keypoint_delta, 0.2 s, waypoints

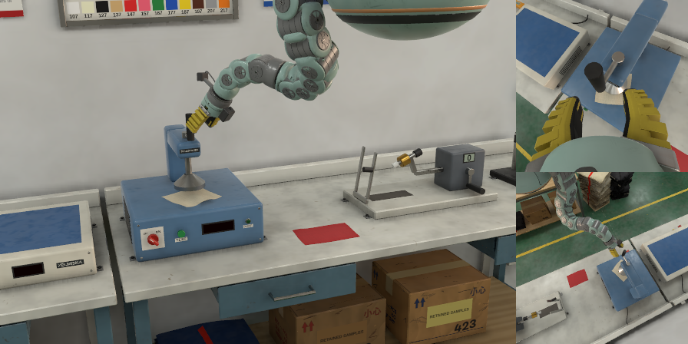R -170 346 1598, -54 75 38, 56 -2 83, 53. Camera 1520, -1 29 96, 100 3 0

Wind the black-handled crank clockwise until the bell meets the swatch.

R478496511512504507500504490
